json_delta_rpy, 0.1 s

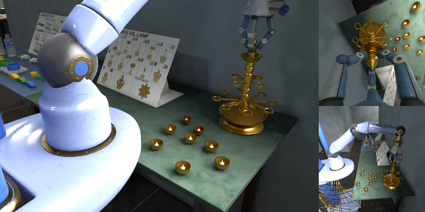R 633 -169 298, 1 -1 -100, -60 80 -1, 26, tips 0 -20 146, 19 10 147, -18 11 147. Base. Camera -232 -447 500, 71 54 -44, 61 -80 0

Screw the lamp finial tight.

{"arm": {"grip": 0.05, "thumb": {"thumb_x": 0.0, "thumb_y": 10.1, "thumb_z": -5.0}, "index": {"index_x": -12.8, "index_y": -7.4, "index_z": -7.0}, "middle": {"middle_x": 12.4, "middle_y": -7.3, "middle_z": -6.8}}}
